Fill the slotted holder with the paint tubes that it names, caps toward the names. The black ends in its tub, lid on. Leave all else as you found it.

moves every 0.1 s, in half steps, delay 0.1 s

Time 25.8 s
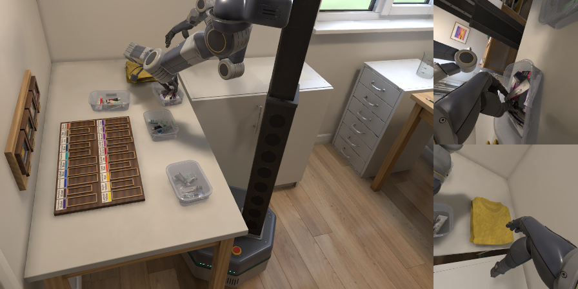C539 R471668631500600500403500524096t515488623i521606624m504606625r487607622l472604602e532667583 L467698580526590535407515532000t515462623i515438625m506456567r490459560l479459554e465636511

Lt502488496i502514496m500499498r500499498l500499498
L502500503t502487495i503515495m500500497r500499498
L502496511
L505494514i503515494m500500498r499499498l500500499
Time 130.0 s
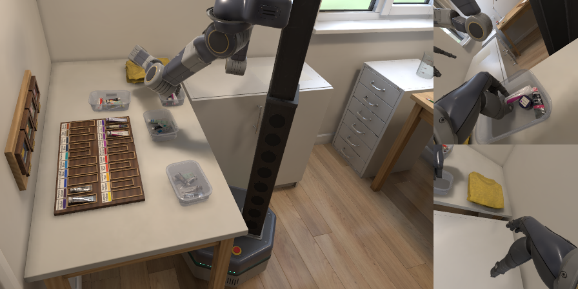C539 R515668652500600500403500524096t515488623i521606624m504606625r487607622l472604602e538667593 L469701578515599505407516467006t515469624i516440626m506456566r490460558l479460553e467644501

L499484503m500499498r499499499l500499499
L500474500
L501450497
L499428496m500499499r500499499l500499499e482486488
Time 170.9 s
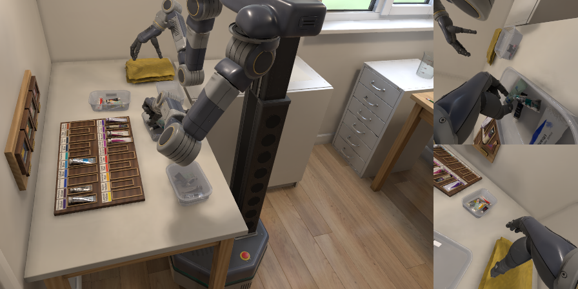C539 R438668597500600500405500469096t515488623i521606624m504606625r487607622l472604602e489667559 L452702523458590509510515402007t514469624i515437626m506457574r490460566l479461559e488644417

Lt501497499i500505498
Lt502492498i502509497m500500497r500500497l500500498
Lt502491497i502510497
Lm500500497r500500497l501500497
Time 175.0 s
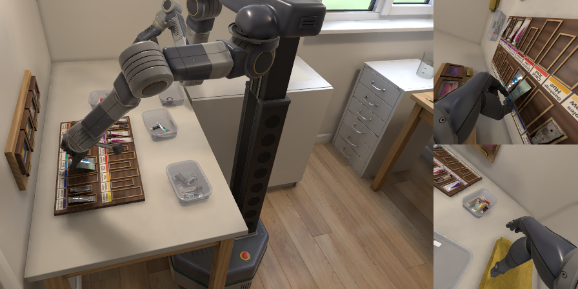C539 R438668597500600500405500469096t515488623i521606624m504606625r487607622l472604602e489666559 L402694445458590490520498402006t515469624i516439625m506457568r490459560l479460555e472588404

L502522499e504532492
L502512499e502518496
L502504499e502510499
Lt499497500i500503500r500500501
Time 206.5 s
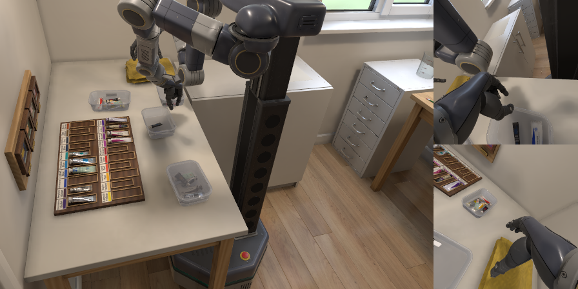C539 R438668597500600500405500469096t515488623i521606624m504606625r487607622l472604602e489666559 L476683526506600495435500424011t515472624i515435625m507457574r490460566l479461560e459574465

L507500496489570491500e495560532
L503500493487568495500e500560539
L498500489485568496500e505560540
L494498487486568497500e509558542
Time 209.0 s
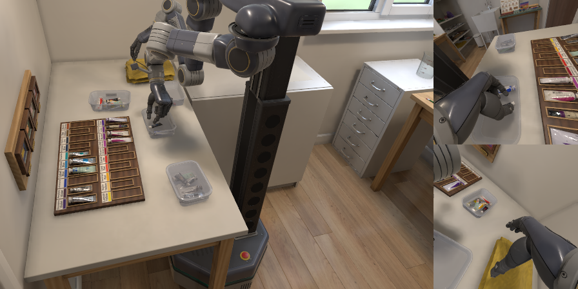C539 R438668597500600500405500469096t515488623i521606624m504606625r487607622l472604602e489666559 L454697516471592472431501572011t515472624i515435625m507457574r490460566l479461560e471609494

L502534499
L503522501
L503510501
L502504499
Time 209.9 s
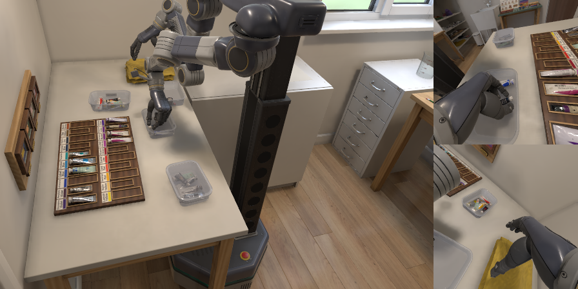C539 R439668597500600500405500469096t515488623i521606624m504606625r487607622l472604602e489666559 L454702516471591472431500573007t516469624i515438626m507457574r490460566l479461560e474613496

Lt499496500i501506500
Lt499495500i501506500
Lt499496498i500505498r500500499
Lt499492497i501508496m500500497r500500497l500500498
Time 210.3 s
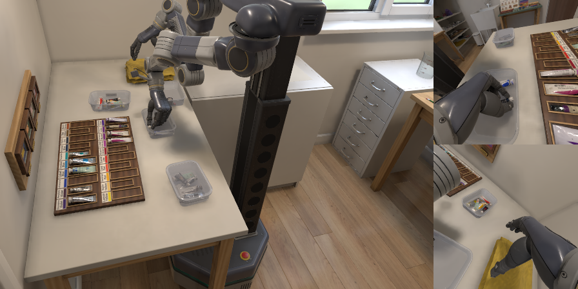C539 R439668597500600500405500469096t515488623i521606624m504606625r487607622l472604602e489666559 L454702516471591472431500573002t516466625i516442627m507457574r490460566l479461560e474613496

Lt500490497i502510496
Lt500490497m500500497r500500497l501500497
Lm500500497r500500497
Lm500500497l501499497
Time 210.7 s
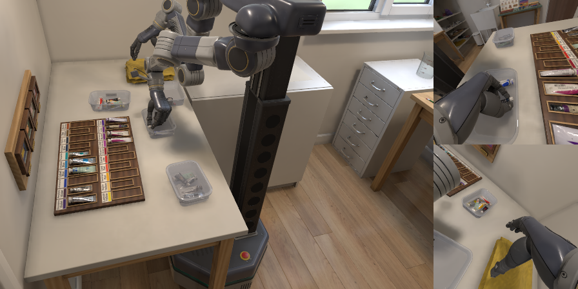C539 R438668597500600500405500469096t515488623i521606624m504606625r487607622l472604602e489666559 L454702516471591472431500573001t516465624i516443626m507456571r491460563l479461557e474613496

L505502497500500500500m500500497r499500497
hold
Lm500500497r500500497l500500498
hold
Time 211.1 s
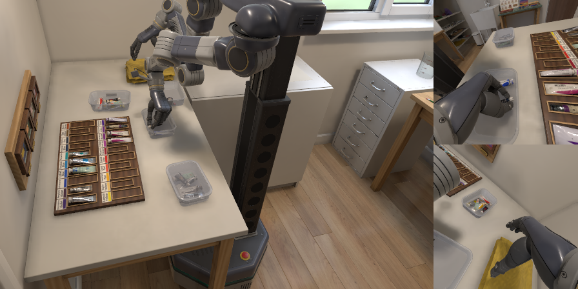C539 R438668597500600500405500469096t515488623i521606624m504606625r487607622l472604602e489666559 L454702516470591472431500573001t516466624i517443626m507456567r490460560l479460554e474613496

L505496497m500500497r500499497l500500498
L505484497
L502462496t500491498i500508498m500499498l500499499
L502438499t500494499i500505499m500499499r499498500
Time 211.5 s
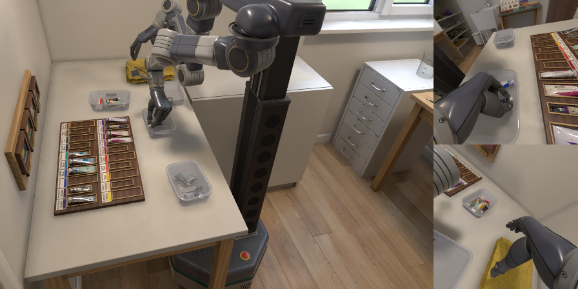C539 R438668597500600500405500469096t515488623i521606624m504606625r487607622l472604602e489666559 L454700516471591472431500573001t516465624i517443626m507456564r490459557l479460552e473612495

L498424497t500496499m500500502r500499501l500499501
L496424493500502500500t501496499r500500502l500500502
L479442483498506501500m500500503r500501502
L453468466497510502500i501505498m500500502r500500502
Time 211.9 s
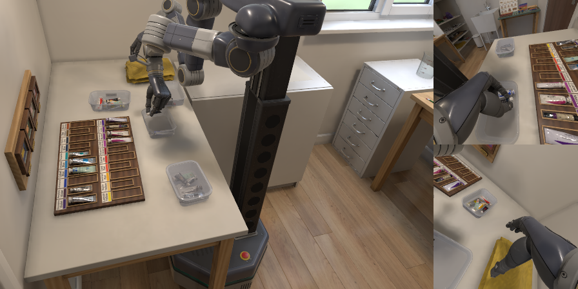C539 R438668597500600500405500469096t515488623i521606624m504606625r487607622l472604602e489666559 L453685515470591473432500574002t516466625i516443626m507456566r490458558l478459553e468600491

L430488451498514504500
L416496441498518504500
L410498438496522505500
L409500436496522505500e482508459
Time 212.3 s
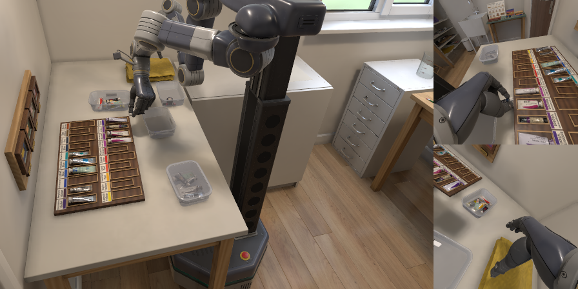C539 R438668597500600500405500469096t515488623i521606624m504606625r487607622l472604602e489666559 L436682504465590475441500581002t516466625i516443626m507456567r490458560l478459554e464596484

L409502436496522505500t501493498i501506498e482516449
L409504436497520507500t501492498i501507498r500500499e484520455
L407512437497520507500t501491497i501508497m500500498l500500499e490524461
L409526436497522507500i501509497r500499498e493540461
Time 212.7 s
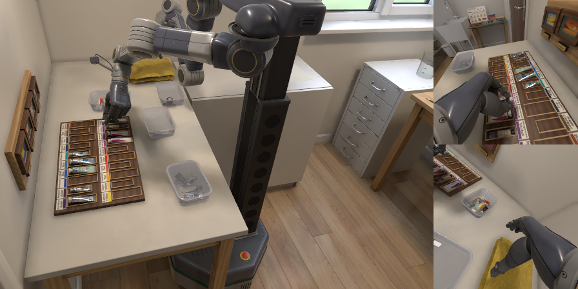C539 R438668597500600500405500469096t515488623i521606624m504606625r487607622l472604602e489666559 L415683491458588479455500589001t516465625i516443626m507456567r490458559l478459554e460598474

L414534440499520506500t501490497i502510497m500500497r500499498l500499498e498550468
L423536446499518506500m500499498r500499498e504550478
L443530459499514506500m500499498r499499498e506540491
L467520476501508504500l500500499
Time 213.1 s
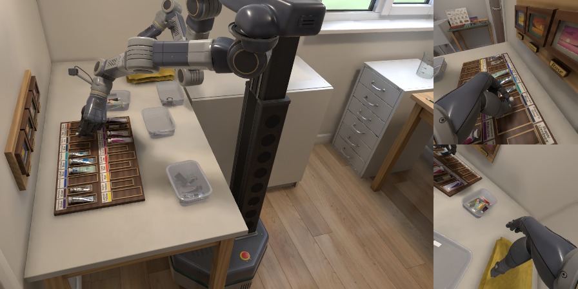C539 R438668597500600500405500469096t515488623i521606624m504606625r487607622l472604602e489666559 L395691478452586484469500595001t516465624i517443626m507455564r490457557l478458552e459609467

L487508492501504502500
L498502497t501492498i501508497
Lt500495498i500505498r500501500l501500501
Lm500501502r500501502l501501502
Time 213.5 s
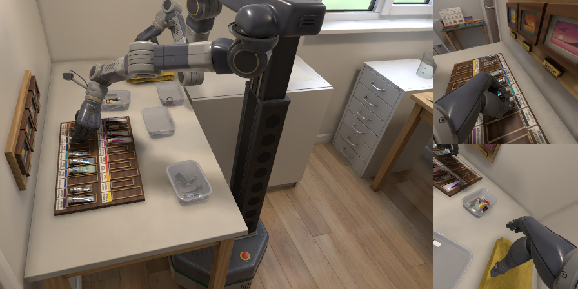C539 R438668597500600500405500469096t515488623i521606624m504606625r487607622l472604602e489666559 L393692477451586485471500596002t516465624i516443626m507455563r489457556l478459551e460611467

Lt500495499m500501503r500501503
Lm500501503l501501502
Lt501495499i501505499m500500502r500501502
hold
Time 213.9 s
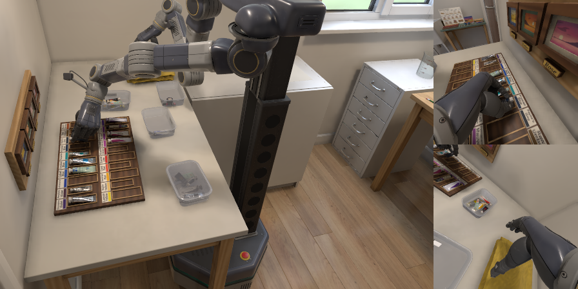C539 R438668597500600500405500469096t515488623i521606624m504606625r487607622l472604602e489666559 L393692476451586485471500596002t516466625i516442626m507456567r490458559l479460554e460611467

hold
L503502498505500504500
L504508495509498506500
L503518493509498506500
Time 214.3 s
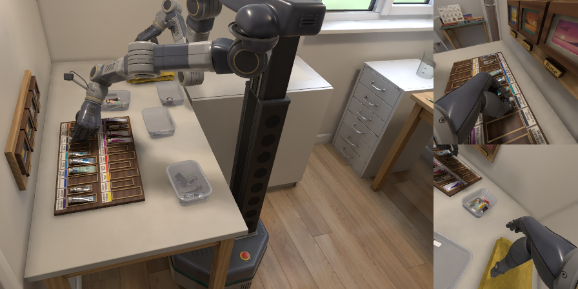C539 R438668597500600500405500469096t515488623i521606624m504606625r487607622l472604602e489666559 L393693476449585488470496595002t517466625i516442626m507456567r490459560l479460554e459610465

L502526496506498506500
L503520498
L504510499
hold
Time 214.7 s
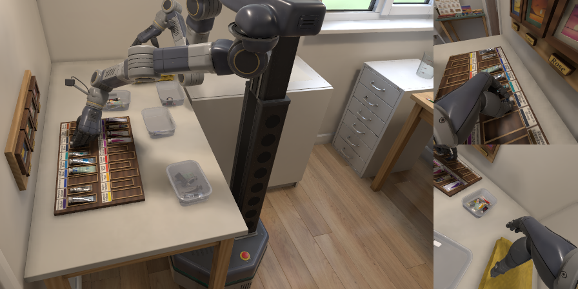C539 R438668597500600500405500469096t515488623i521606624m504606625r487607622l472604602e489666559 L393697476447584489470493595002t517466625i516442626m507456567r490459560l479460554e460613465

L502502499t500496499i500504499m500500501l500500501
Lt500499500i500501500l500500501
Lt500501500i500499500m500500499l500500499
Lt500502500i500498500m500500499l500500499
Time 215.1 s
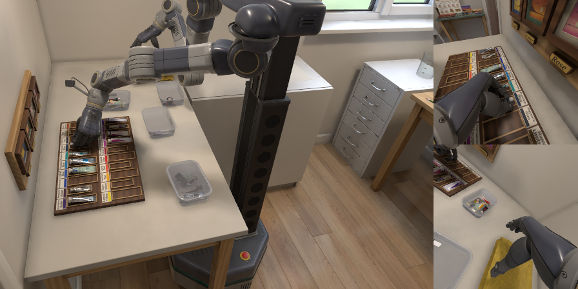C539 R438668597500600500405500469096t515488623i521606624m504606625r487607622l472604602e489666559 L392698476447584490469493595003t516466625i516441626m507456568r490459560l478460554e460613466

Lt500503500i500497500
Lt500504500i499496500
Lt499504500i499494500m500501503r500500502l501500502
Li499495499m500502504r500501504l500500503
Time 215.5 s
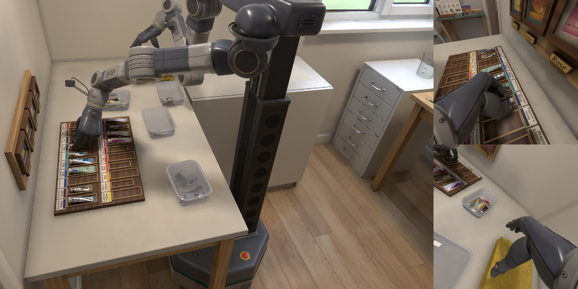C539 R438668597500600500405500469096t515488623i521606624m504606625r487607622l472604602e489666559 L392698476447584490470493595009t516470625i515437626m507456567r490459560l478460554e460613466

Li500497499m500501504r500501505
Lm499501503l500500503
Lm499500502
Lm500500502r500500501
Lm500499502l501500501
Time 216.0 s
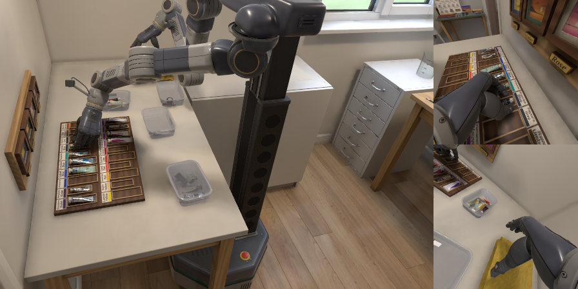C539 R438668597500600500405500469096t515488623i521606624m504606625r487607622l472604602e489666559 L392698476447584490470493595011t515472625i515434625m506457573r490460566l478460559e460613466

hold
Li500501500
L503496498t500504500i500496500l500501501
L503486498t500508500i500492500
L504472499502498499500
L516448502502492499500
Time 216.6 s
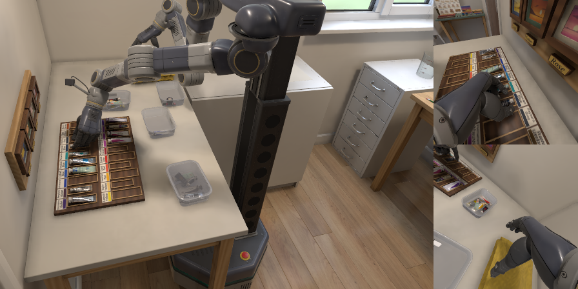C539 R438668597500600500405500469096t515488623i521606624m504606625r487607622l472604602e489666559 L393695476448585490469492595021t515478625i516428625m506457574r490460566l478461560e459611464

L531430506502482499500
L557444512504464495500
L583468519507446493500
L596486524509436492500
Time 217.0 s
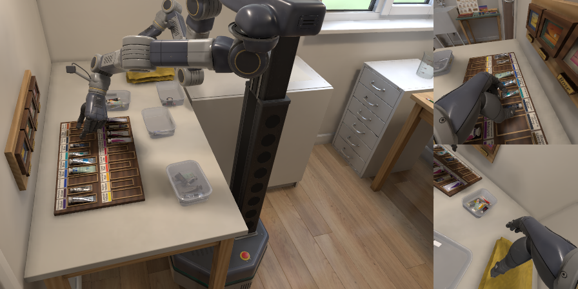C539 R438668597500600500405500469096t515488623i521606624m504606625r487607622l472604602e489666559 L402685478453586482451491587023t515479625i515426625m506457574r490460566l478461560e457604462

L597496526512430492500
L594500525513428494500
L591500523513428494500
L584500525514428495500
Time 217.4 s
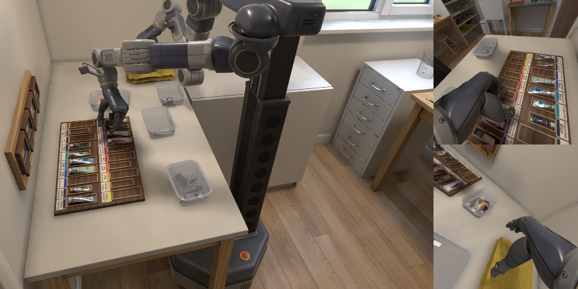C539 R438668597500600500405500469096t515488623i521606624m504606625r487607622l472604602e489666559 L422683483470590469414488550023t515479625i515426625m506457574r490460566l478461560e458605461

L579500524516426499500
L574502524516426502500
L570502525514426503500
L563500525512428504500
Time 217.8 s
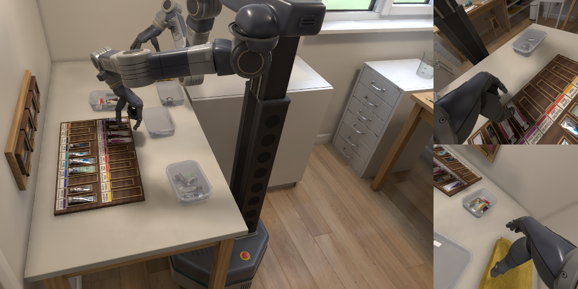C539 R438668597500600500405500469096t515488623i521606624m504606625r487607622l472604602e489666559 L439684489487594468401485497023t515479625i515426625m506457574r490460566l478461560e457609450

L558500526513428505500
L553500525513428508500
L548500525511426509500
L542500527509428510500
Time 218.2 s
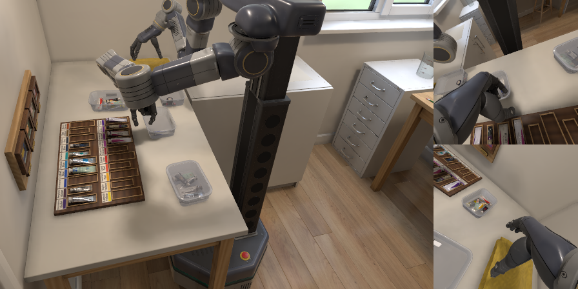C539 R438668597500600500405500469096t515488623i521606624m504606625r487607622l472604602e489666559 L453684495500596473422483440023t515479625i515426625m506457574r490460566l478461560e462614429

L537498526508428512500
L532498526506428513500
L528500527503428512500
L522500526502428513500e516500470
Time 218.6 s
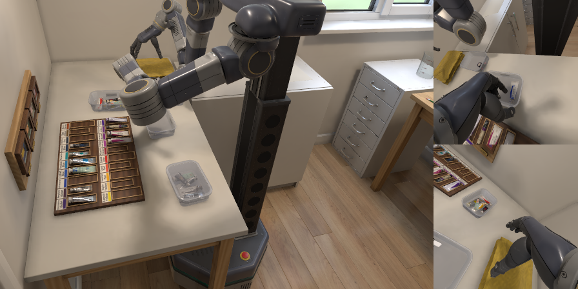C539 R438668597500600500405500469096t515488623i521606624m504606625r487607622l472604602e489666559 L460684502504597478466480408023t515479625i515426625m506457574r490460566l478461560e467615418

L517500525499432513500e508498483
L511502519501450509500
L505504514501470504500e506516501
L504508509499480503500e520550501
